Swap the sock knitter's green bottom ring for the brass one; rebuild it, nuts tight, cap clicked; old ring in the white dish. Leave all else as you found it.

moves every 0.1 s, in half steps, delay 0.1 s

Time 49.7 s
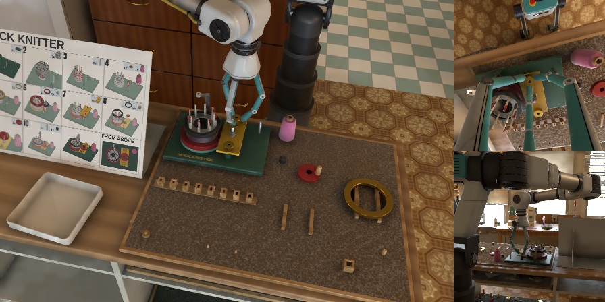C547 R512678450497600499556501417021t500484699i515509699m486509700e439590495

R503492503498568501500t500498500i501501500m499500500e497500503
R505492502497600499500t500497500i502501500m499500500e496502506
R504492501496624499500t500498500e496504506
R504494501496638499500i501500500e498510505
R504496501496644499500m498501500
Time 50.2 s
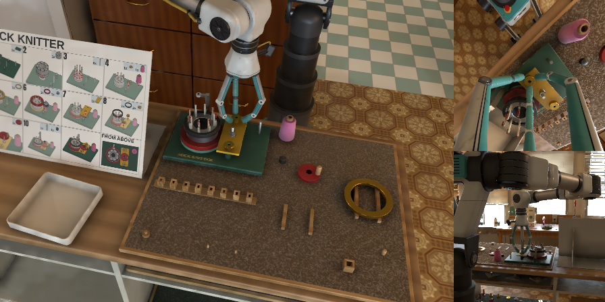C547 R512677450497600499503500400027t500480699i518510699m484510700e439590495

R504496501496646499500
R503498501496646499500
R503498501496646499500t500499500
R503498501496646499500e496512508
R503498501496646499500i500501500
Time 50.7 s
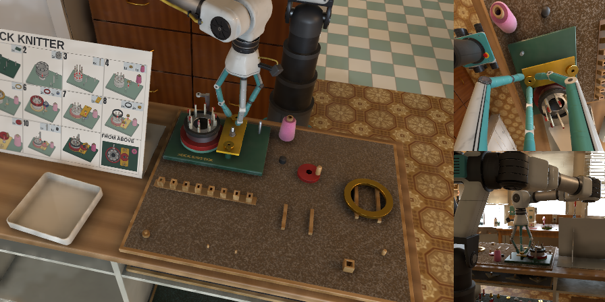C547 R512677450497600500412497452029t500480699i518510699m482511700e439594495

R503498501496646499500
R502498499496646499500
R502498499496646499500
R501498502496646499500e498512507
R501498502496646499500
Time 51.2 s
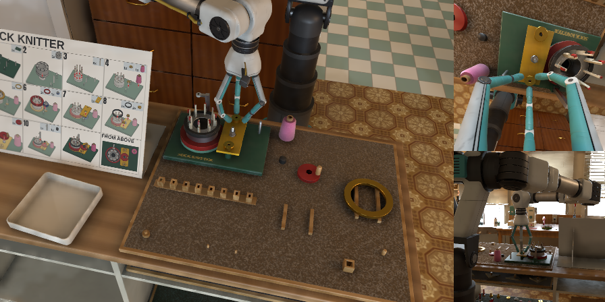C547 R512677450497600500425498566030t500479699i518511699m482511700e439598496

R501498502496646499500
R503498501496646499500
R503498501496646499500
R503500501496644499500e498514507
R503498501496644499500
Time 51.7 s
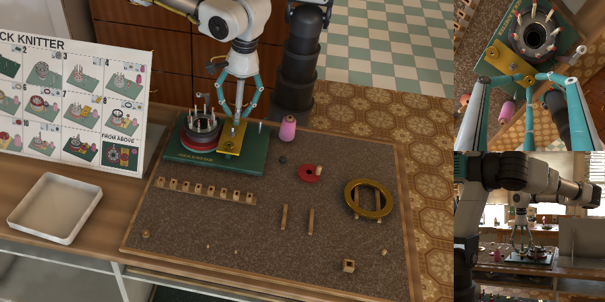C547 R512677450498600499515501599030t500479699i518511699m482511700e439601497

R501498502496646499500
R501500504497646499500
R501502502497646499500
R501504502496646499500e501518508
R501504502496638499500
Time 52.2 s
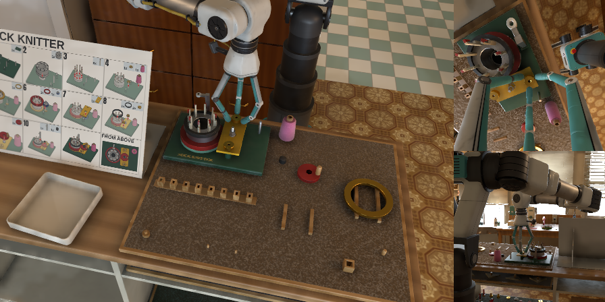C547 R512677450498600499598502521030t500479699i518511699m482511700e439606498

R501504502498596501500
R503502501498550501500
hold
hold
hold
